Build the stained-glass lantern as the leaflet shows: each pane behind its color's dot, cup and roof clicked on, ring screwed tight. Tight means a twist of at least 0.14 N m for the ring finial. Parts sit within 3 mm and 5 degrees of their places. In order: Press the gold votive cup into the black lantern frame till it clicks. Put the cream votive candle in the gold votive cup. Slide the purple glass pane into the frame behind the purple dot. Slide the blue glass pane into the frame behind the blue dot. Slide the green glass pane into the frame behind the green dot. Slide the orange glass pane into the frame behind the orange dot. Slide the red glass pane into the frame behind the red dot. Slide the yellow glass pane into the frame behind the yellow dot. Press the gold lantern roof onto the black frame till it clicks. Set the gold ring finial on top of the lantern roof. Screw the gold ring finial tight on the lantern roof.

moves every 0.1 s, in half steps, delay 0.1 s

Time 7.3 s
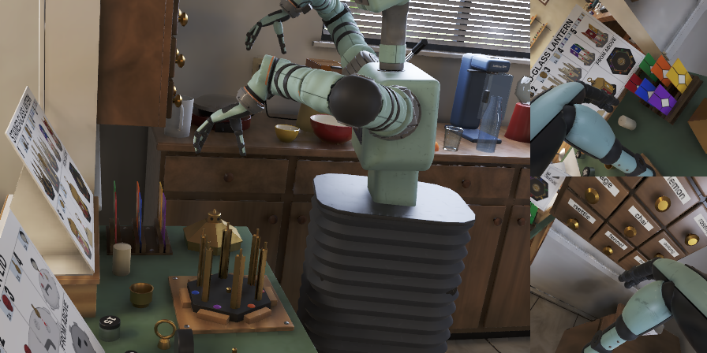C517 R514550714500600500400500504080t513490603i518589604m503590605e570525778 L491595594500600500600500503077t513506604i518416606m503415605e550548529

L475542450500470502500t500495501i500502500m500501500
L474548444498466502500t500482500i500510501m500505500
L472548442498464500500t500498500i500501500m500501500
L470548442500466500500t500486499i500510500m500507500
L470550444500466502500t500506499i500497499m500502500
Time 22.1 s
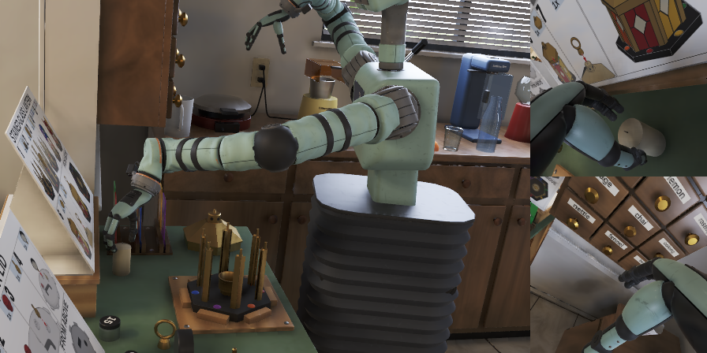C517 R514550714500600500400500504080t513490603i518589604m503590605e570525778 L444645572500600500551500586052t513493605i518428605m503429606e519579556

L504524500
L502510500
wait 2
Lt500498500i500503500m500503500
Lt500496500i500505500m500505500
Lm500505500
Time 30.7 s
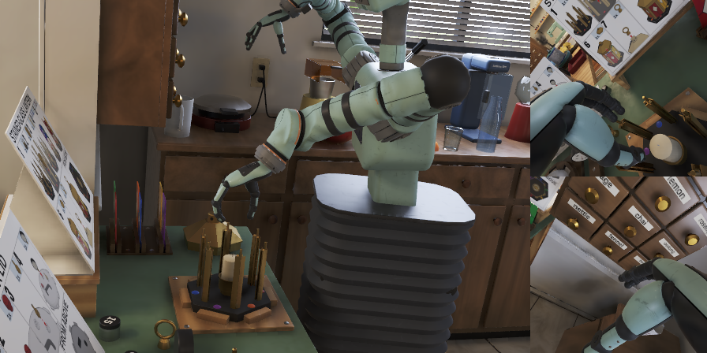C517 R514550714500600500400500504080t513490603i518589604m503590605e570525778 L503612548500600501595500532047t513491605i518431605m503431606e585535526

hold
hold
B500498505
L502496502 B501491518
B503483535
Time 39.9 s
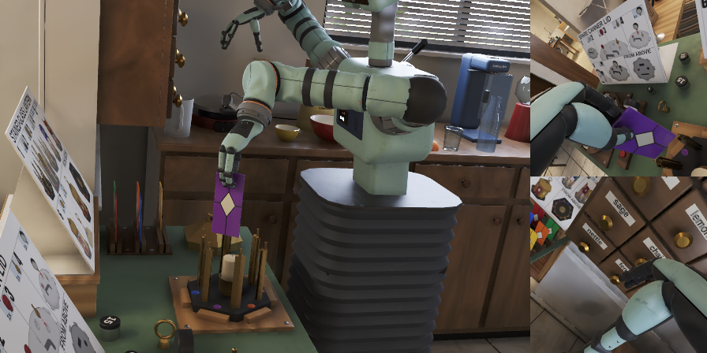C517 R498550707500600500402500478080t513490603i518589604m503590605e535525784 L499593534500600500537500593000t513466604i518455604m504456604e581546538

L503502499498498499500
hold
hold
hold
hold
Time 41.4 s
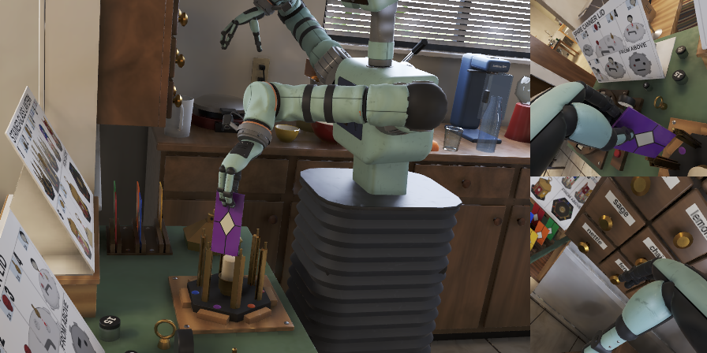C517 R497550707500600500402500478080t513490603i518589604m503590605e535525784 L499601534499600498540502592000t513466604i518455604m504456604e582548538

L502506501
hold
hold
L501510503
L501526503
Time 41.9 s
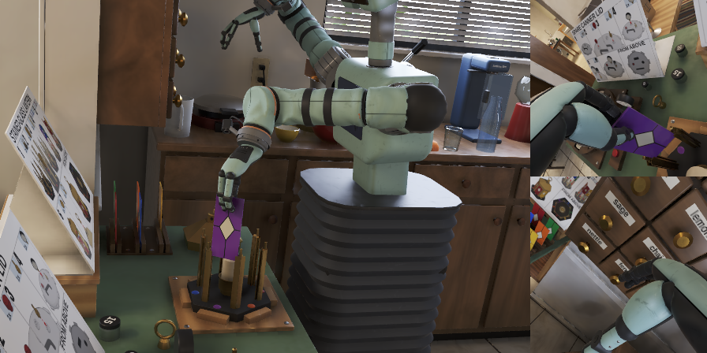C517 R498550707500600500402500478080t513490603i518589604m503590605e535525784 L499604534499600498540502592000t513466604i518455604m504456604e581549537

L504542501e489508501
L504554501
L502556501
L502556501
L501550503
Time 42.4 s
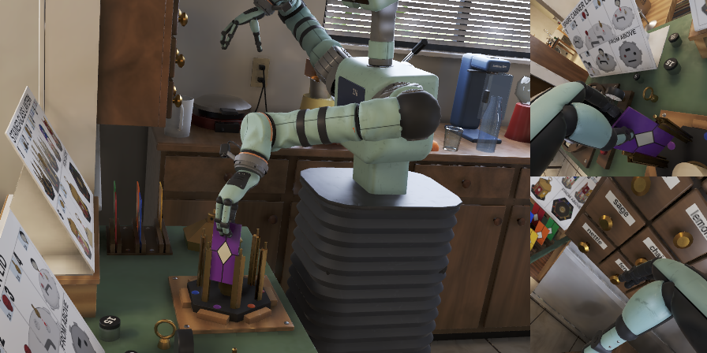C517 R498550707500600500402500478080t513490603i518589604m503590605e535525784 L499619534500600498540502592000t513466604i518455604m504456604e578554537

L501542503
L503532503
L504522501
hold
hold
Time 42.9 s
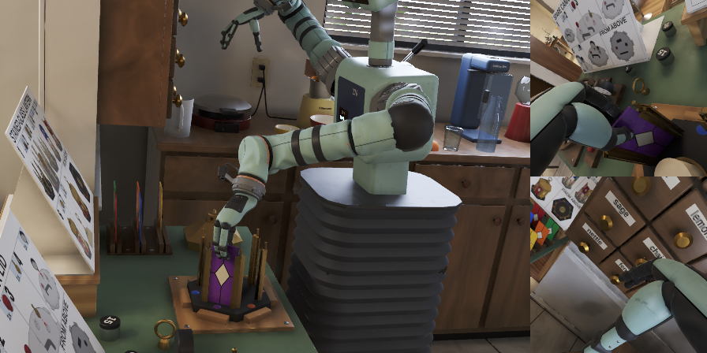C517 R497550707500600500402500478080t513490603i518589604m503590605e535525784 L499628534499600498540502592000t514466604i518454604m504456604e577557537

hold
L501498503t500495498i500503499m500502499
Lt500501500i500501500m500501500
Li500499500m500499500
Lt500502500i500498500m500498500
Lt500502500i500498500m500497500
L501494503t500503500i500497500m500497500
L502480501t500507500i500493500m500493500
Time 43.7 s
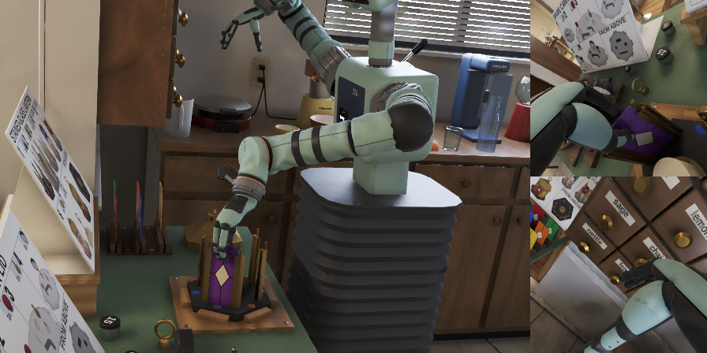C517 R497550707500600500402500478080t513490603i518589604m503590605e535525784 L499628534499600498540502592004t514469604i518451605m504452605e577557537

L502464501
L500452506498504499500t499505500i500496500m499495500
L493446515498510499500
L478454533500516500500
L463466553502522501500
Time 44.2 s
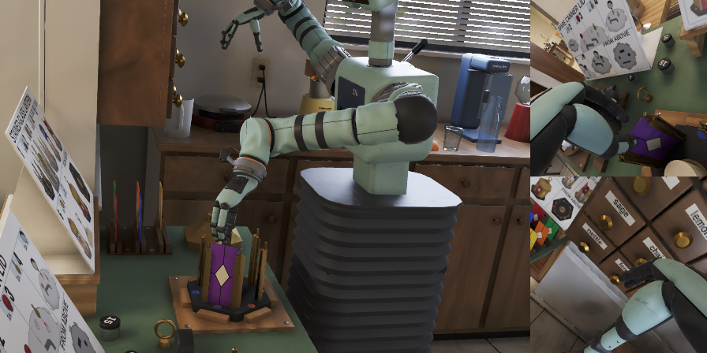C517 R498550707500600500402500478080t513490603i518589604m503590605e535525784 L498618536500600498544502590016t513475604i518446605m504446605e578554537

L452478568500528500500t500501500
L444488578500532500500
L443496582501532498500
L442500584501532498500e440510522
L444502584502534501500e441514524
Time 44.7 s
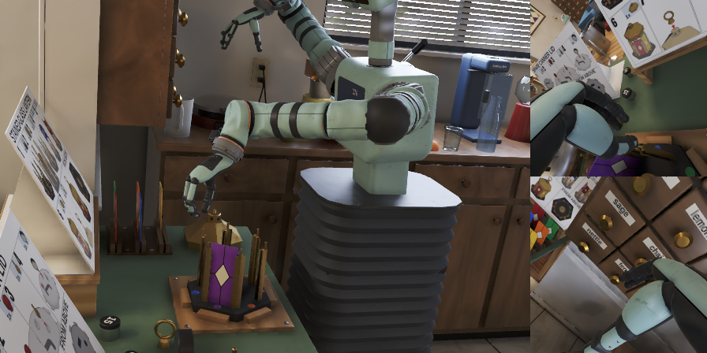C517 R497550707500600500402500478080t513490603i518589604m503590605e535525784 L483614556500600498567501574017t513476604i518446605m503446605e567556540

L444504584502534501500e440520528
L445508583502532501500
L443506582502532501500
L443510582502534501500
L442512584501534503500
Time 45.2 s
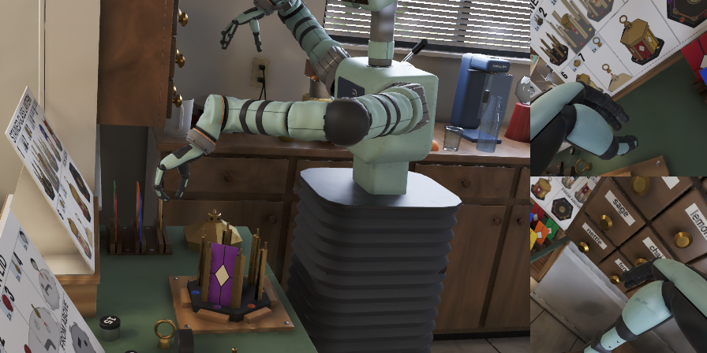C517 R497550708500600500402500478080t513490603i518589604m503590605e535525784 L465617581501600499588499547017t513476604i518446605m503446605e547562550

L443512582501532503500
L446512579501532503500
L451512570501528503500
L459510558501524503500
L471506543502518501500
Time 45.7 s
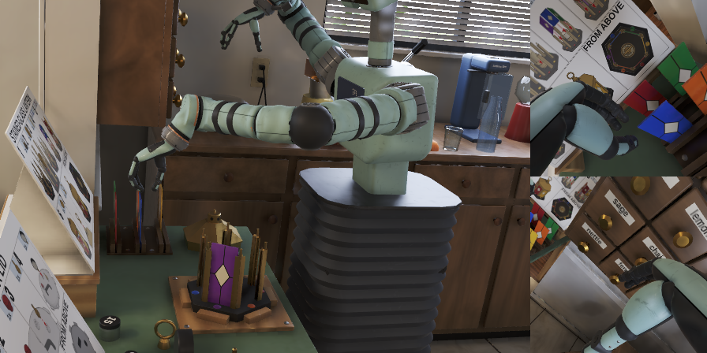C517 R497550708500600500402500478080t513490603i518589604m503590605e535525784 L450621602501600500598499520017t513476604i518446605m503446605e534569563

L482502528502512501500
L494500513
hold
L503498499499500502500
hold
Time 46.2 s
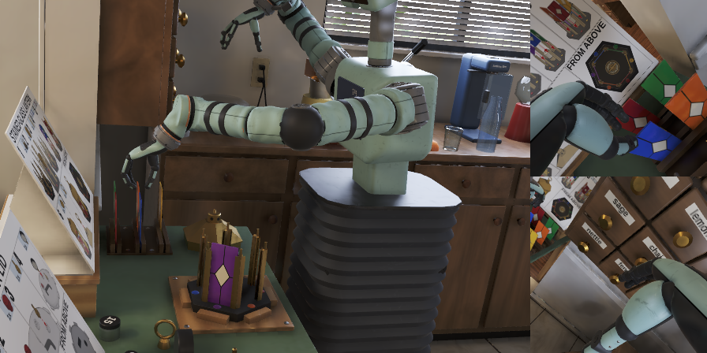C517 R498550708500600500402500478080t513490603i518589604m503590605e535525784 L448622606500600500599500515017t513476604i518446605m503446605e532570566

hold
L503496499
hold
L503496497
hold
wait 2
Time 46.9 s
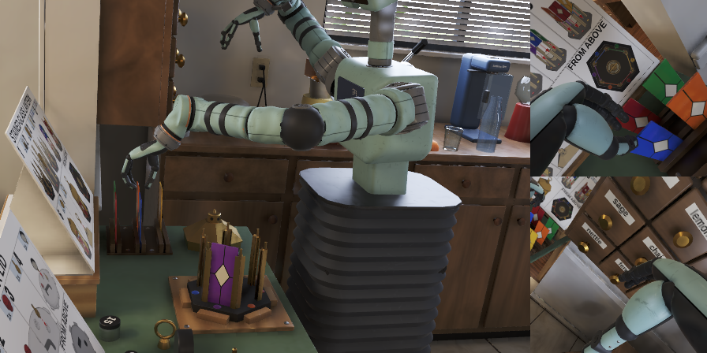C517 R497550708500600500402500478080t513490603i518589604m503590605e535525784 L448622605500600500599500515017t513476604i518446605m503446605e532570566

L504510499
L504526499
L504536499
L503540499
L503534499e498514506
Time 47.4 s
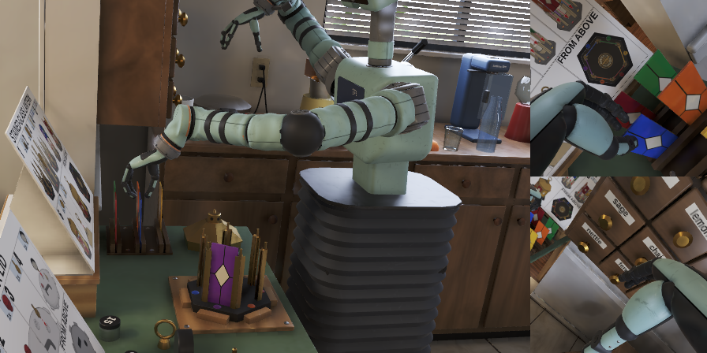C517 R497550708500600500402500478080t513490603i518589604m503590605e535525784 L448628605500600500599500515017t513476604i518446605m503446605e532573566

L504524501
L502510501
L503500499
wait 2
Lt500497500i500502500m500503500
hold
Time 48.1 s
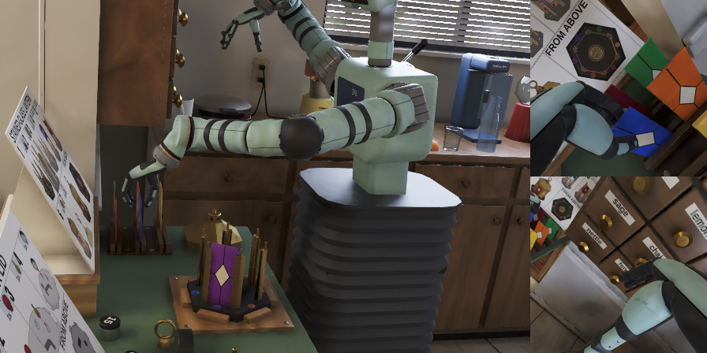C517 R497550708500600500402500478080t513490603i518589604m503590605e535525784 L448633605500600500599500515017t513476604i518446605m503446605e532575567

Li500502500
Lt500497500i500502500m500503500
Lt500496500i500502500
Li500502500m500503500
Lt500496500i500502500m500503500
Lt501496500i500502500m500503500
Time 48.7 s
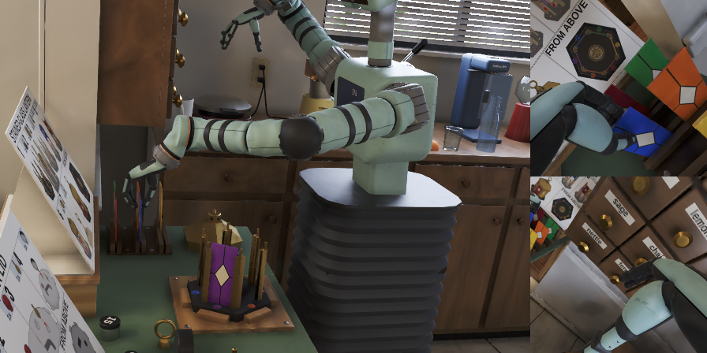C517 R497550708500600500402500478080t513490603i518589604m503590605e535525784 L448633605500600500599500515007t513470604i518450605m503451605e532575567

Lt501495499i500502500m500503499
Lt501495499i500502500m500503499
Li500503500m500503499
Lt500495499i500503499m500503499
L502494501t500495499i500504499m501503499
L502480501t500494499i499505499m501504499
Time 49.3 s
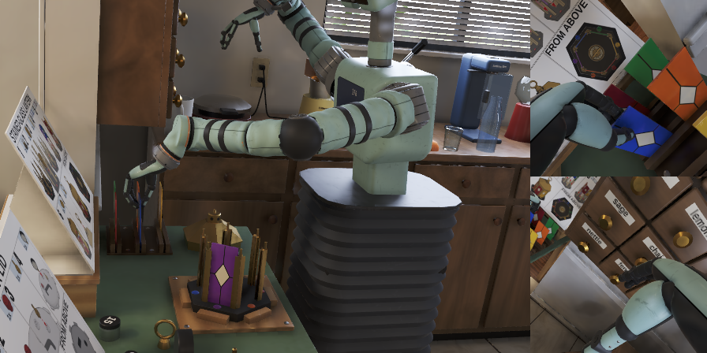C517 R497550708500600500402500478080t513490603i518589604m503590605e535525784 L448633605500600500599500515000t514466604i518453605m503454604e532575567

L503460499t500493498i499504499
L506442496t499491497i499505498m500504498
L510428489t499492497i499505498m500505497
L524424468
L537424447
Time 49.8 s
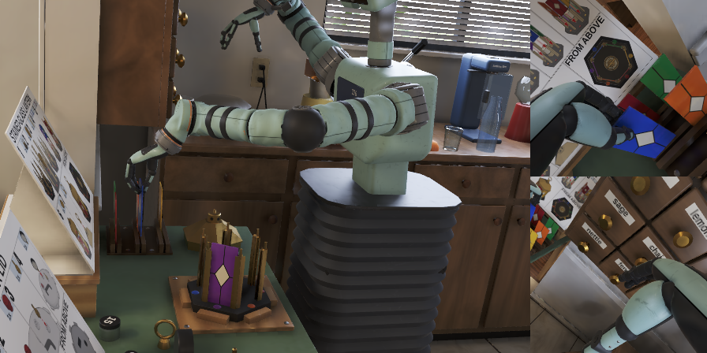C517 R497550708500600500402500478080t513490603i518589604m503590605e535525784 L449620603500600500599500515000t513466604i517454605m504455604e535567562

L548430432
L553436425
L554442421
L557446420
L557450418
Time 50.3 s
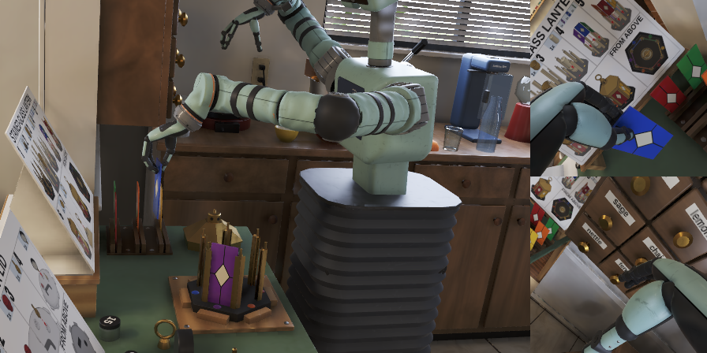C517 R498550708500600500402500478080t513490603i518589604m503590605e535525784 L462603584499600500599501515000t513466604i517454605m504456604e552557547

L557454418501498498500
L558460416
L559462414
L561468413
L560474415
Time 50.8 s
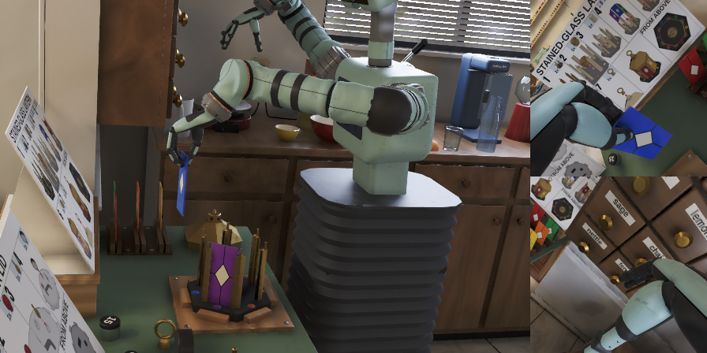C517 R498550708500600500402500478080t513490603i518589604m503590605e535525784 L476593564500600500599500516000t513466604i517454605m504456604e569552540

L553488423
L545500437
L531512460
L515518480
L506512494
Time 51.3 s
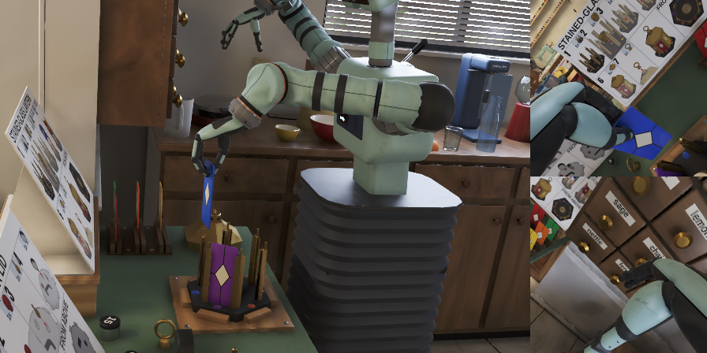C517 R498550707500600500402500478080t513490603i518589604m503590605e535525784 L489592545500600501599500516000t513466604i517454605m504456604e586548537

hold
hold
hold
hold
hold
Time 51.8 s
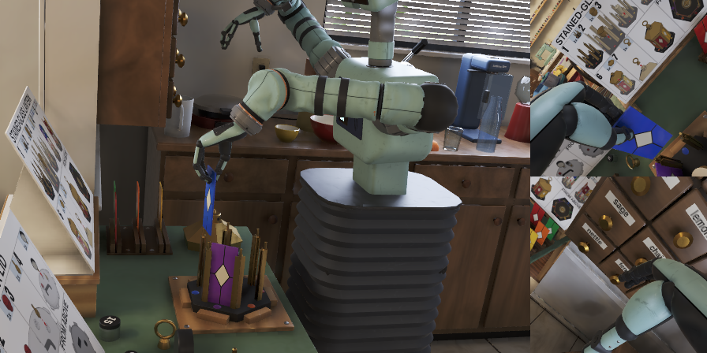C517 R498550707500600500402500478080t513490603i518589604m503590605e535525784 L490594544500600500599500516000t513466604i517454605m504456604e586548537

L501498504
hold
hold
hold
L502498501502504501500
L502498501502508501500
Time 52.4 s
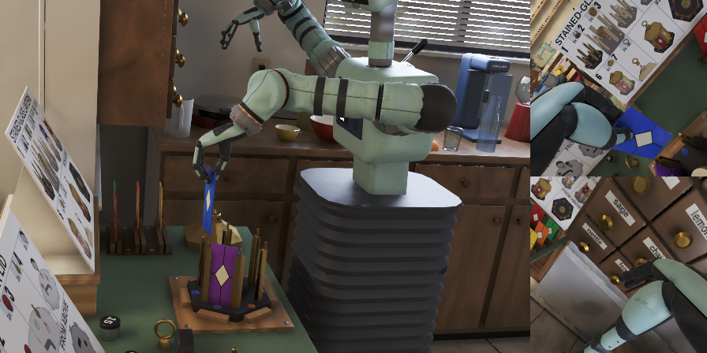C517 R497550707500600500402500478080t513490603i518589604m503590605e535525784 L489594544500600501599500515000t513466604i517454605m504456604e586548537

L504500499502508501500
L504500499504508501500
L504500501504508501500
L504502501502508501500
L502512501502506501500
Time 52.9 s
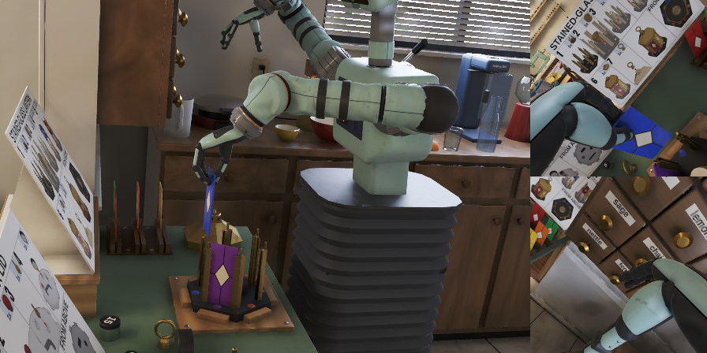C517 R498550707500600500402500478080t513490603i518589604m503590605e535525784 L490595544500600503600500508000t513466604i517454605m504456604e587549537

L502520501e494502500
L502522501
L501520503
L503520503
L504516501
